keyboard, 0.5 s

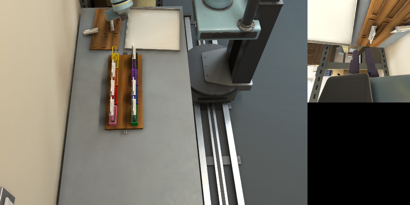R -147 1152 1202, -7 89 45, -93 11 -36, 14. Base. Camera 1281, 0 85 53, 100 0 0

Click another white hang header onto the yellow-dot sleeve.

> a37 f49 w52 k24 e13 l1
